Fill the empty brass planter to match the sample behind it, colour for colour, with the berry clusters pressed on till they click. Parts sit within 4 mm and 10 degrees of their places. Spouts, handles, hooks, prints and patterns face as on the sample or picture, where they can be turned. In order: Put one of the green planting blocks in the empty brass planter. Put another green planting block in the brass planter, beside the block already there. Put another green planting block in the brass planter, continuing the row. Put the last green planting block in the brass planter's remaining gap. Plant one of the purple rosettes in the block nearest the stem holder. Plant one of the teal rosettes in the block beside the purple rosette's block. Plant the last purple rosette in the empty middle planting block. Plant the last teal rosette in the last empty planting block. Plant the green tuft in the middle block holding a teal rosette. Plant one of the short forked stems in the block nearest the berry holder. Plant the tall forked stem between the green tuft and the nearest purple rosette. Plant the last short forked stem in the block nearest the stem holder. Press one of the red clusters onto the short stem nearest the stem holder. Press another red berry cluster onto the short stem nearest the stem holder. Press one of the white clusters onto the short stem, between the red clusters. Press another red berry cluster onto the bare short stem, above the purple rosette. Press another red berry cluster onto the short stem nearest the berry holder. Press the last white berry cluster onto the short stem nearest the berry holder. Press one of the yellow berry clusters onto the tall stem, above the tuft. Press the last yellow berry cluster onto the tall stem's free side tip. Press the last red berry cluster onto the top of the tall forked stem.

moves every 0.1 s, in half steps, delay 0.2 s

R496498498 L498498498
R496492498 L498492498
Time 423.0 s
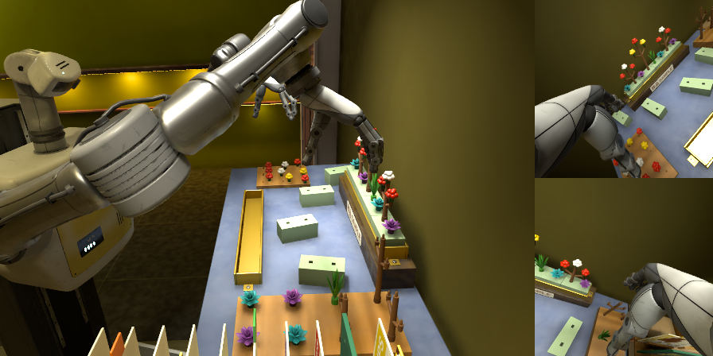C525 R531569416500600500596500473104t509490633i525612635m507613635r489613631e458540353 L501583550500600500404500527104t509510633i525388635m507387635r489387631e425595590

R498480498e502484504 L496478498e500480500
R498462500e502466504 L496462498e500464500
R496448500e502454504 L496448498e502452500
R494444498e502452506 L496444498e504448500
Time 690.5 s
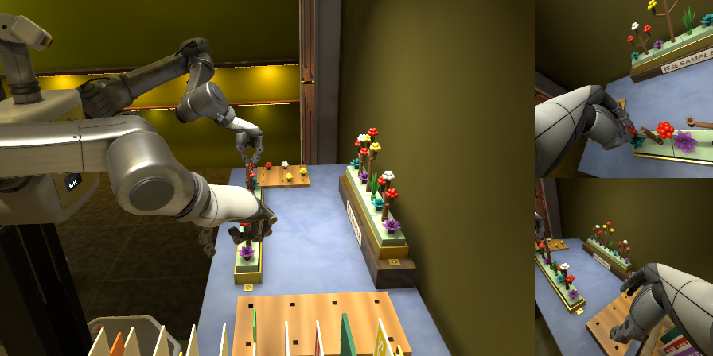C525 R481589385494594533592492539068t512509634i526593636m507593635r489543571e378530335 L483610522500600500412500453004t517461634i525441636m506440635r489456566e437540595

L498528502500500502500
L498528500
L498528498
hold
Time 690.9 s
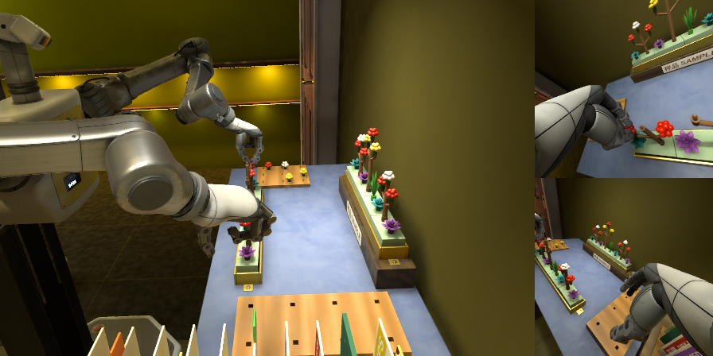C525 R481589385494594533592492539068t512509634i526593636m507593635r489543571e378529336 L483611523501600500412501453004t517460634i525441636m506440634r489455564e437540596

hold
L496516498t501492498i500502498m500504499r500500501
L496504496t501492498
L496496492t501492498r500501502
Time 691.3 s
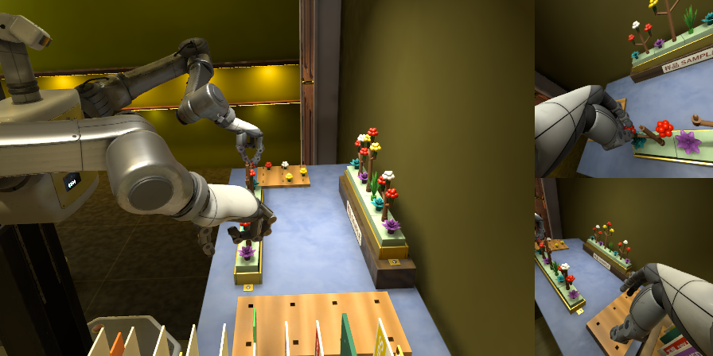C525 R481589385494594533592492539068t512509634i526593636m507593635r489543571e379529336 L483611523501600500412501453004t517460634i525441635m506440634r489455564e437540596

L496492490t501493498i500502500m500504499
L496492494t500497499i500499500m500501499r500500502
Lt499504500i500493501m500495500r500500504
Lt499509500i500490500m500491500r500501505
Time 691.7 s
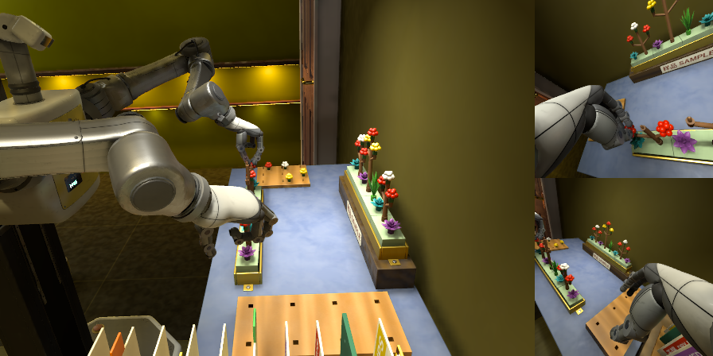C525 R482589384494594533592492539068t512509634i526593636m507593635r489543571e378530335 L483610522500600500412500453003t517459634i526442635m506440635r489456566e437539595

Li500491501m500491501
hold
hold
hold
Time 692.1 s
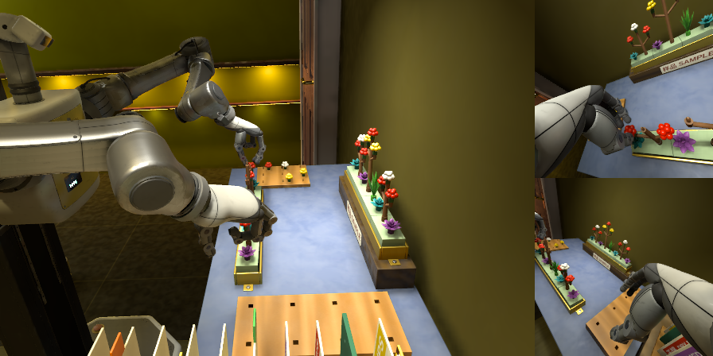C525 R482589385494594533592492539068t512509634i526593636m507593635r489543571e378530335 L483609522500600500412500453021t516467634i526431636m506431635r489457571e437539595

hold
hold
hold
L498494502
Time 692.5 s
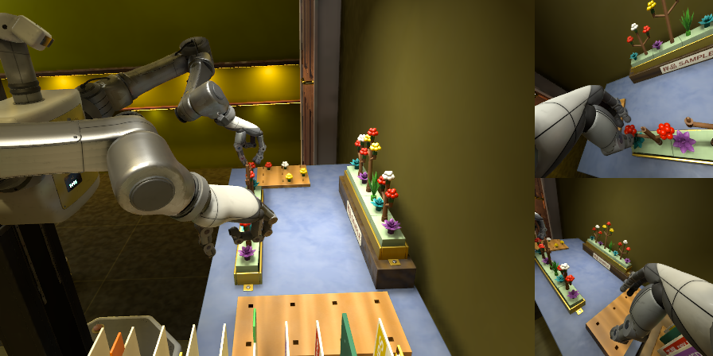C525 R482589385494594533592492539068t512509634i526593636m507593635r489543571e378530335 L483609522500600500412500453022t516468634i526430636m506430635r489457571e437539595

L498488502
L500480506
L502478514t500502501i500498500m500498500
L514484538500496500500t499506501i500495500m500495500
L526496562500494500500t499507500i500493500m500493500
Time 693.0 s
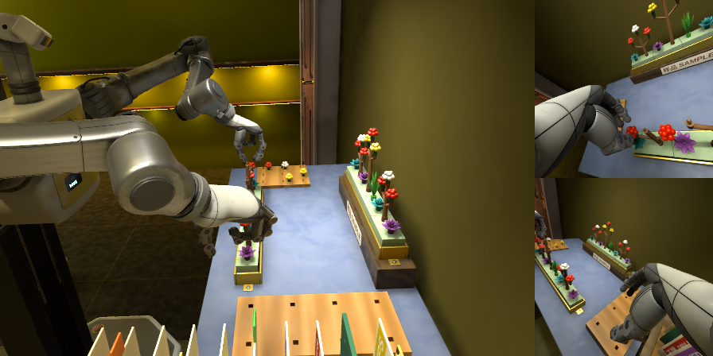C525 R482589384494594533592492539068t512509634i526593636m507593635r489543571e378530335 L483607522500600500412500453022t516468634i526430636m506430635r489457571e436537596

L534512582500492500500e468510540
L538526594500490500500e466516544
L540534596500488500500e470524540
L540540596500488498500e472528538
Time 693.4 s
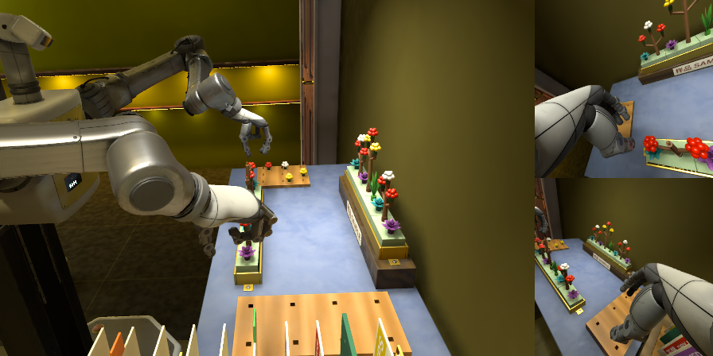C525 R482589385494594533592492539068t512509634i526593636m507593635r489543571e378530335 L489607535499600500414499449036t514475634i526423636m506423635r489457571e429539604

L540542594500490498500e476526530
L538544592500490498500
L538544590500490498500
L538546590500488498500
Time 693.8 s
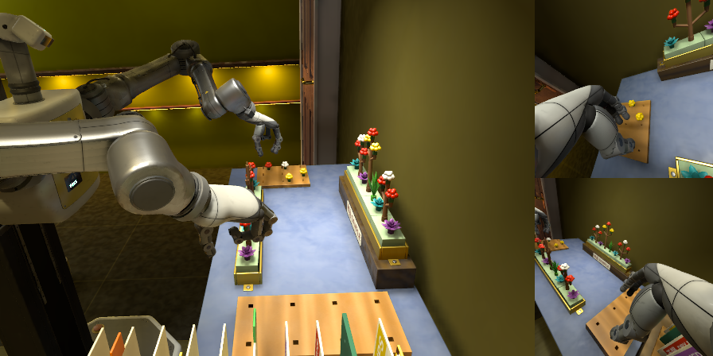C525 R482589385494594533592492539068t512509634i526593636m507593635r489543571e378530335 L498616555499600500418499442036t514475634i526423636m506423635r489457571e423544611

L538548590502488498500
L536546586502490498500
L532540574500492498500e500520504
L526532560500492498500
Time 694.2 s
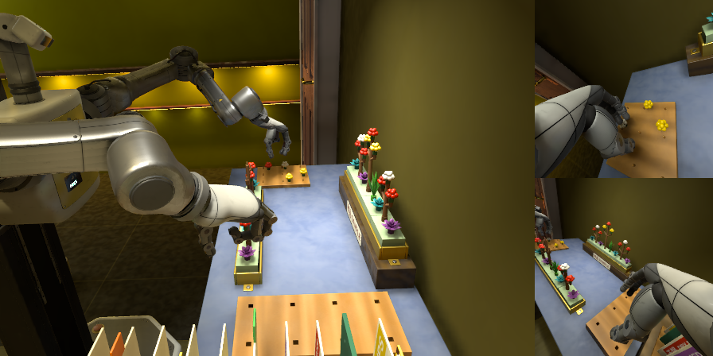C525 R482589385494594533592492539068t512509634i526593636m507593635r489543571e378530335 L505625572499600500423499437036t514475634i526423636m506423635r489457571e421549614

L516522540
L506514522
L502506508500498498500
hold
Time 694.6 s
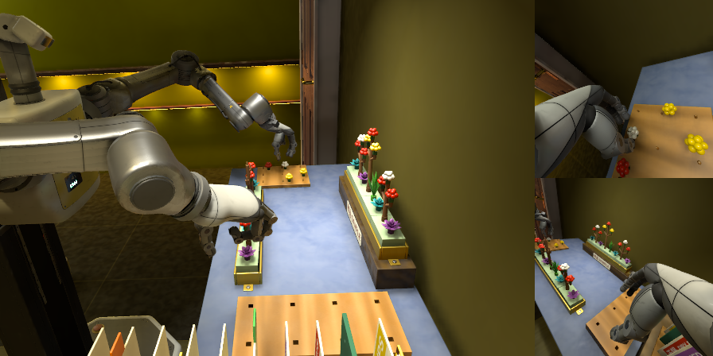C525 R482589385494594533592492539068t512509634i526593636m507593635r489543571e378530335 L511632585499600500426499433036t514475634i526423636m506423635r489457571e421552615

hold
hold
L498500500
hold
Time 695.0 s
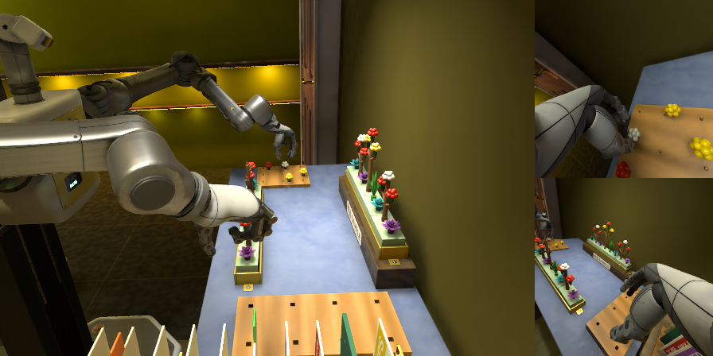C525 R482589385494594533592492539068t512509634i526593636m507593635r489543571e378530335 L512633586500600500426500432036t514475634i526423636m506423635r489457571e421553616

L498500498
hold
hold
hold
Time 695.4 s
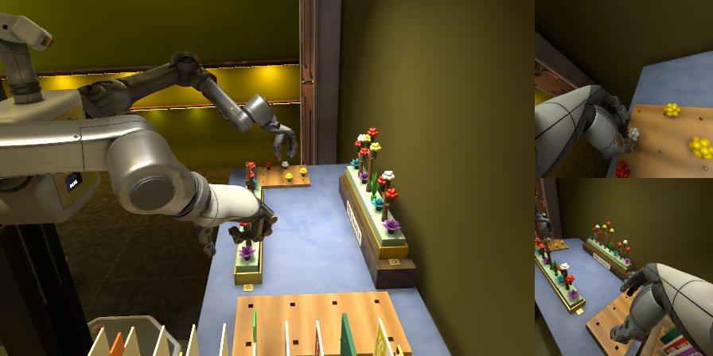C525 R482589385494594533592492539068t512509634i526593636m507593635r489543571e378530335 L512633586500600500426500432036t514475634i526423636m506423635r489457571e421553615

L498508500500498500500
L498516500500496500500
L498526500
L498532500500498500500
L498526500500498500500
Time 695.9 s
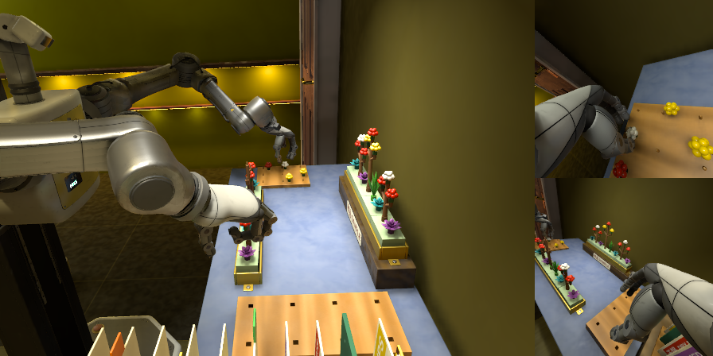C525 R482589385494594533592492539068t512509634i526593636m507593635r489543571e378530335 L512635586500600500427500431036t514475634i526423636m506423635r489457571e422554615

L498516500
hold
hold
hold
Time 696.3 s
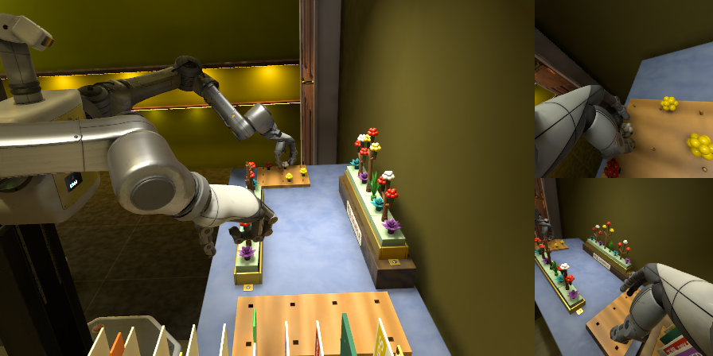C525 R482589385494594533592492539068t512509634i526593636m507593635r489543571e378530335 L512641586500600500428500430036t514475634i526423636m506423635r489457571e423557615

Lt501496500i500505500m500504500
Lt501495500i500507500m500505500
Lt501495500i500507500m500505500
Lt501496500i500507499m500505500
Lt501497500i500507499m500505500
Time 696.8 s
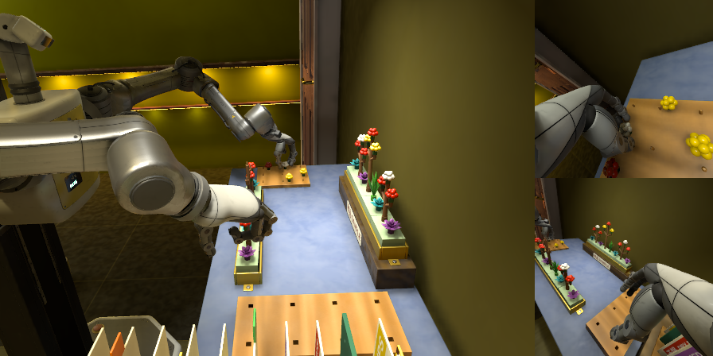C525 R482589385494594533592492539068t512509634i526593636m507593635r489543571e378530335 L512641585500600500428500430028t515471634i526428636m506427635r489457571e423557615

Lt500497500i500506500m500505500
Lt500501500i500499500m500505500
Lt500498499i499501499m500501499
Lt501493499i499503499m500502499r500499498
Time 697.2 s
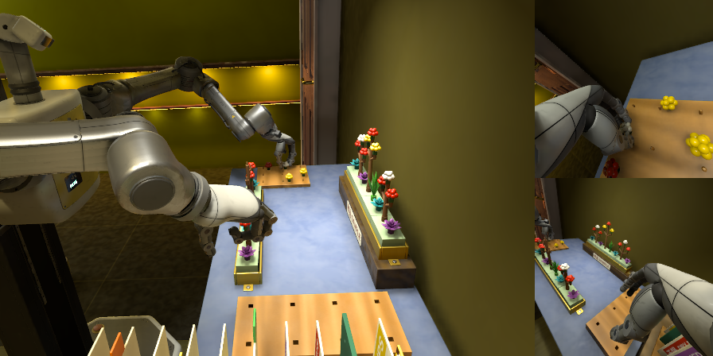C525 R482589385494594533592492539068t512509634i526593636m507593635r489543571e378530335 L512641585500600500428500430021t515470634i526434636m506432636r489457571e423557615

Lt501493499m500501499r500500497
Lt500495499r500500497
Lr500500497
Lt500496499
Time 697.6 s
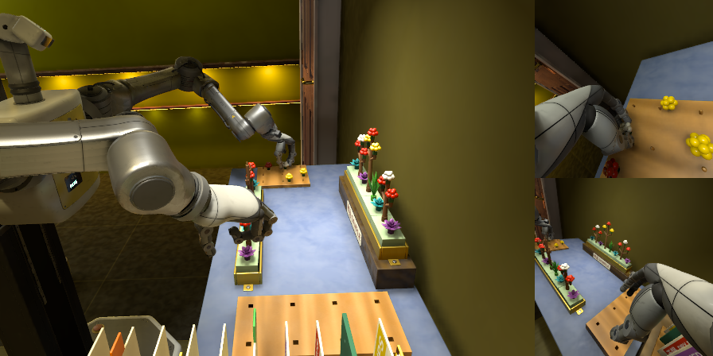C525 R482589385494594533592492539068t512509634i526593636m507593635r489543571e378530335 L512641585500600500428500430020t515469634i526434636m506432636r489456570e423557615

Lr500499498
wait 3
L498496502
Lt500495499m500502499r500500499
Lt500495499
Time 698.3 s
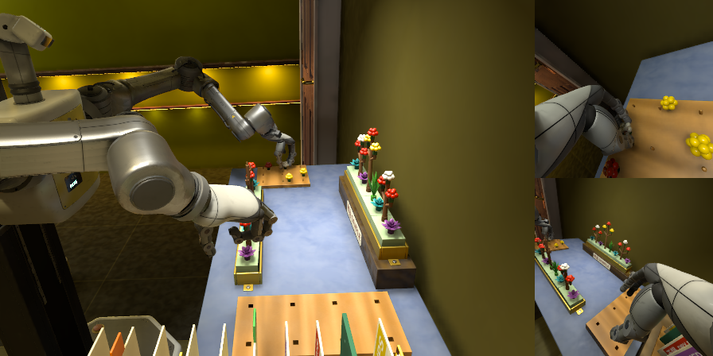C525 R482589385494594533592492539068t512509634i526593636m507593635r489543571e378530335 L512641585500600500428500430020t515469634i526434636m506432635r489456566e423557615

Lt500495499
hold
Lt500494499
L498494500t500494499r500499499
L498490500t500494499
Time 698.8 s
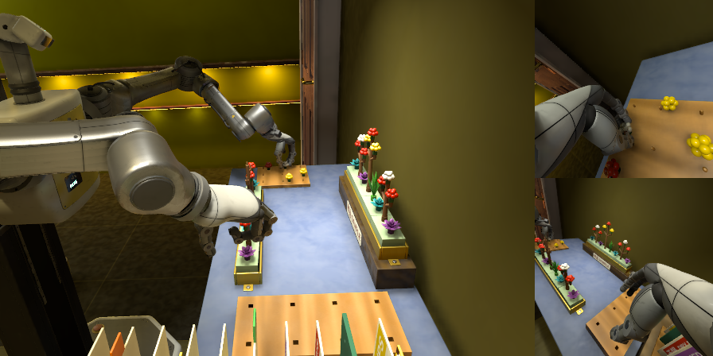C525 R482589385494594533592492539068t512509634i526593636m507593635r489543571e378530335 L512641586500600500428500430020t515469634i526434636m506432635r489456565e423557615

L496482496t500494499i500504499
L492474486
L484462464500504500500e504480494
L474454442500506500500e506470490
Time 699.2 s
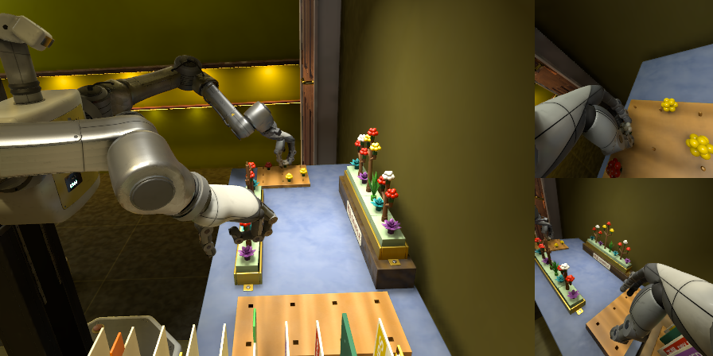C525 R482589385494594533592492539068t512509634i526593636m507593635r489543571e378530335 L511638585500600500428500430020t515469634i526434636m506432635r489455564e422556615

L466448424500508500500
L464444414500510500500
L464442410500510502500
L462442410500510502500
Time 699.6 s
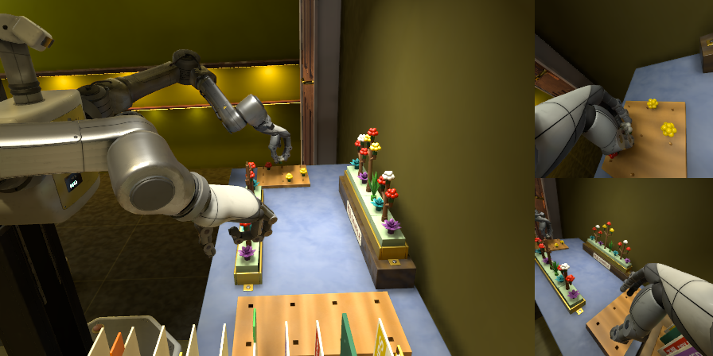C525 R482589385494594533592492539068t512509634i526593636m507593635r489543571e378530335 L505627569501600500424501435020t515469634i526434636m506432635r489455564e423550613

L462442410500510502500e524466470
L460442408500510502500
L462442408502508502500
L462446408502510502500
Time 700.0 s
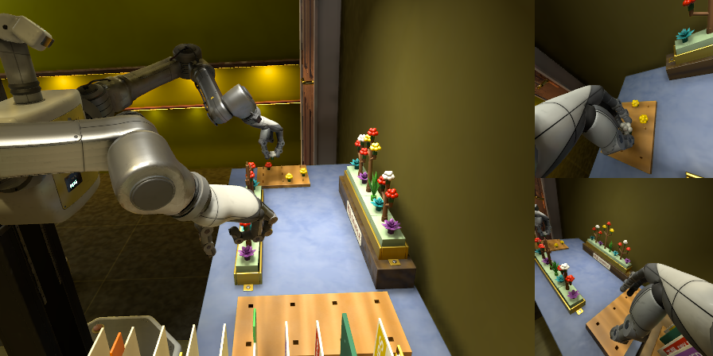C525 R482589385494594533592492539068t512509634i526593636m507593635r489543571e378530335 L498615550500600500420501440020t515469634i526434636m506432635r489455564e427543608

L462448408500510502500
L460450406500510502500e534466446
L460456406500508500500e534464442
L462464412500508502500
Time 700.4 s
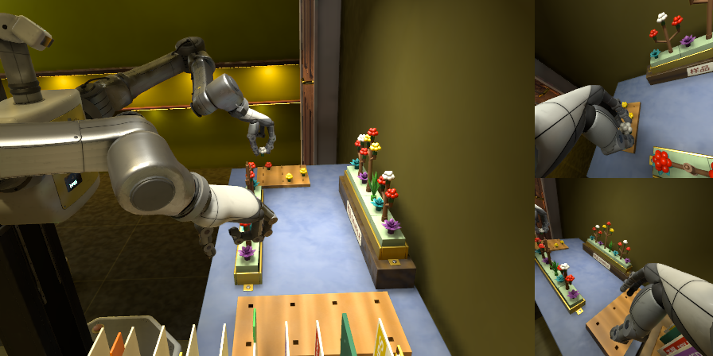C525 R482589385494594533592492539068t512509634i526593636m507593635r489543571e378530335 L490604531500600501416501446020t515469634i526434636m506432635r489455564e434537598

L468480426500508502500
L476494444
L484508470498502500500
L492510488498502500500
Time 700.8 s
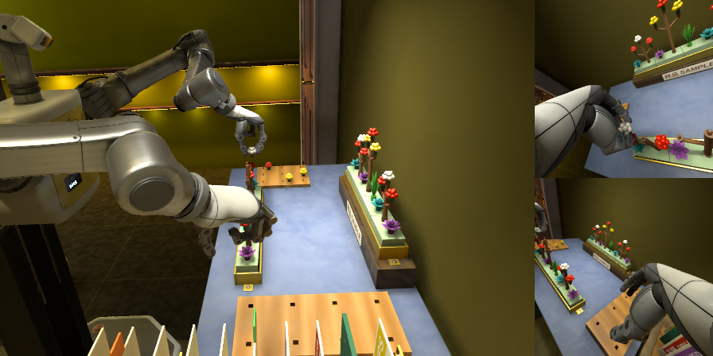C525 R482589384494594533592492539068t512509634i526593636m507593635r489543571e378530335 L484600516500600502413501450020t515469634i526434636m506432635r489455564e439533589

L496508498
hold
L498502502
L498500502
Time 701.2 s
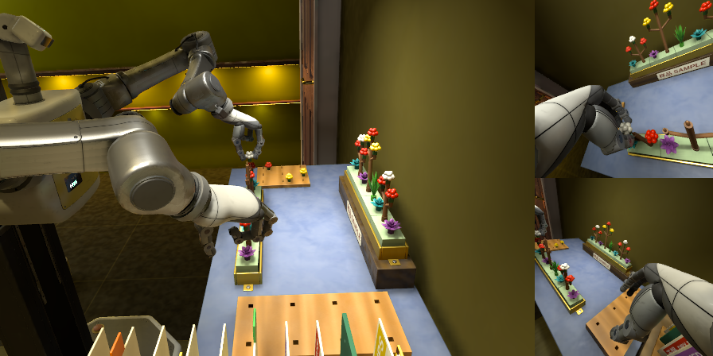C525 R482589385494594533592492539068t512509634i526593636m507593635r489543571e378530335 L482602513500600501413500451020t515469634i526434636m506432635r489455564e441534586

hold
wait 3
L498498504
hold
hold
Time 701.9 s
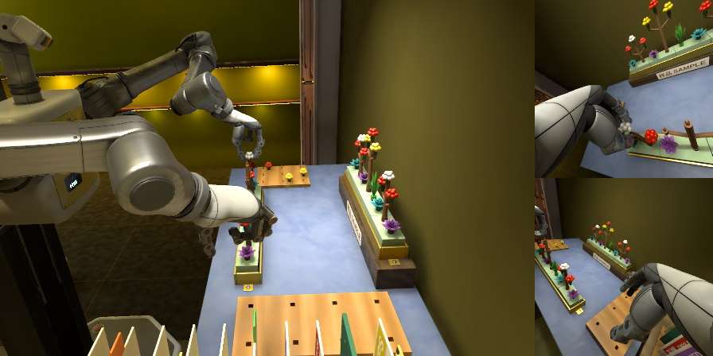C525 R482589384494594533592492539068t512509634i526593636m507593635r489543571e378530335 L483602513500600501413500451020t515469634i526434636m506432635r489455564e441534586

hold
L498500502500496500500
L498502500500494500500
L498504500500490502500
L496504502500488502500
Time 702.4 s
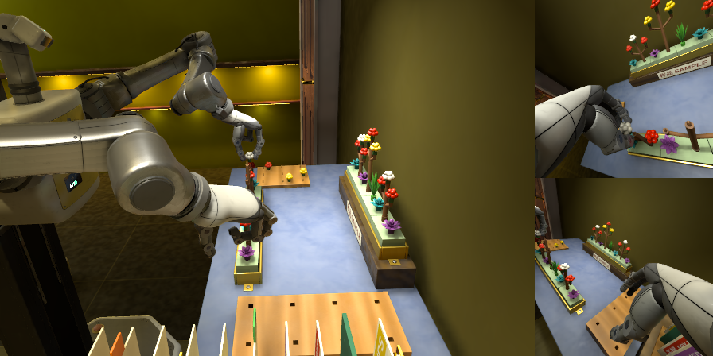C525 R482589385494594533592492539068t512509634i526593636m507593635r489543571e378530335 L483602513500600501414500449020t515469634i526434636m506432635r489455564e442534585

L498506502500490500500
L498508502500492500500
L498510504
L498508504
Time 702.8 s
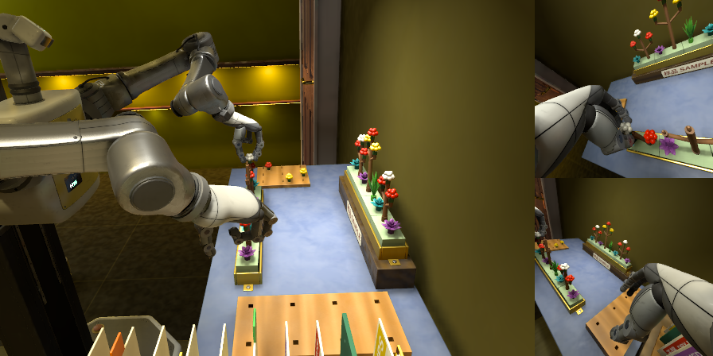C525 R482589384494594533592492539068t512509634i526593636m507593635r489543571e378530335 L482603513499600501418500443020t515469634i526434636m506432635r489455564e443535584

hold
hold
hold
L498500502500504500500t502487496i498508497m500505498
L498502502500508500500t503476492i497513495m500510496
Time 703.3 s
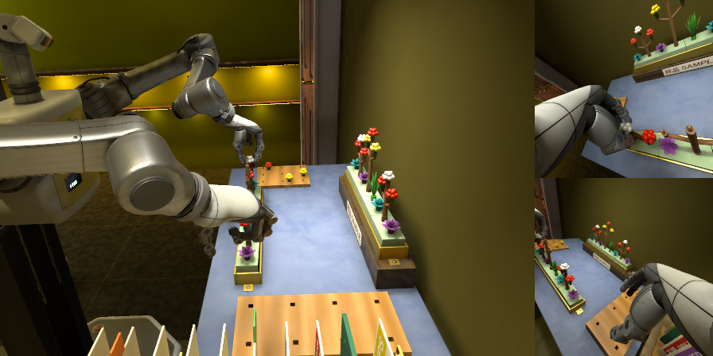C525 R482589385494594533592492539068t512509634i526593636m507593635r489543571e378530335 L482605513499600501418500442020t515469634i526434636m506432635r489455564e443536583

L496502502500510500500t504469488i497516494m500514495r500500498
L496502500498510500500t503478492i498512496m499510496
Lt501493498i499504499m499503499r499500500
L498500502500502500500t500502500i500499500m500499499r500500502
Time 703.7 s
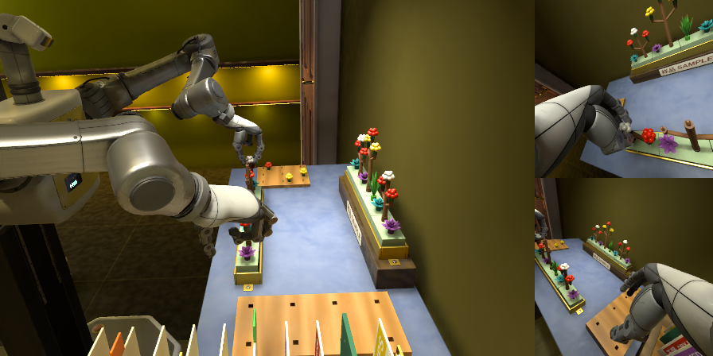C525 R482589385494594533592492539068t512509634i526593636m507593635r489543571e378530335 L482605513498600501415499447016t516466634i526436635m507433635r489455563e443536584

Li500499500m500499500
Lt500501500i500499500m500499500
Lt500501500i500499500m500499500
Lt500503500i500497500m500497500
